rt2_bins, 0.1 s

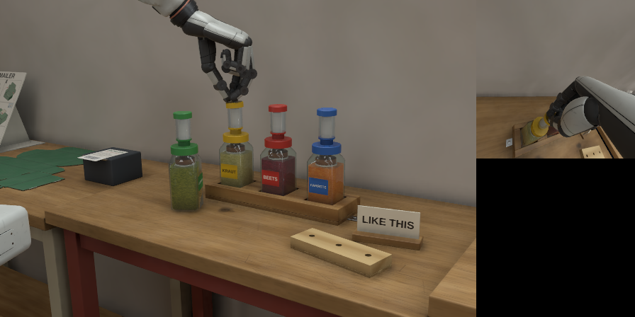R 608 -340 241, 8 -8 -99, 50 -86 11, 0, tips 22 60 175, 34 72 178, 9 71 176, -14 58 82, -31 58 74. Base. Camera -568 -696 393, 93 27 -24, 27 -96 -3

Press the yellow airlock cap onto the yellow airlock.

0 128 128 134 128 128 128 254 128 128 128 128 128 128 128 128 128 127 129 127 128 129 128 128 128 128
